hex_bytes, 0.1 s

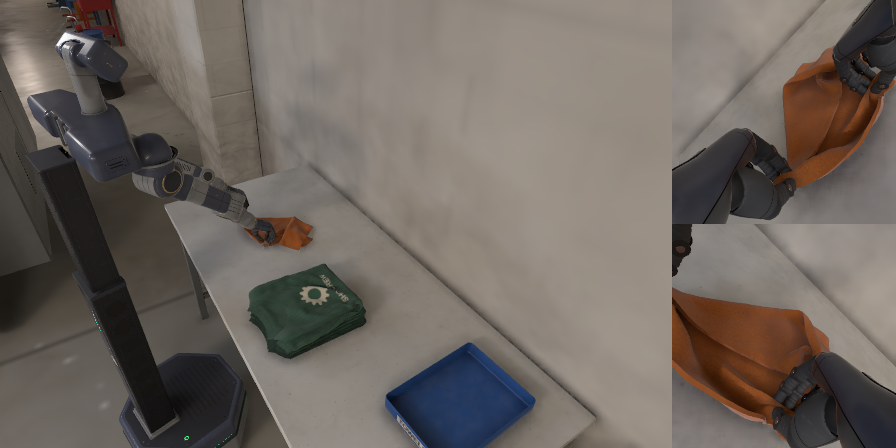R -323 1215 1556, 1 100 0, 75 -1 66, 5, tips 17 42 121, 21 61 124, 4 63 124, -13 61 122, -27 62 109. L -447 1171 1709, 4 100 1, -97 4 -26, 0, tips 19 -47 121, 19 -62 126, 4 -56 125, -13 -52 121, -27 -54 109. Base. Camera 1231, 0 59 81, 100 1 0

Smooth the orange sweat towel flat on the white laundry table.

800800800800800800FFF80D8337E78017E37F28007FA7F4800800800800800800800800800800800800FFF800800800800800800800800800800800800800800800800800800
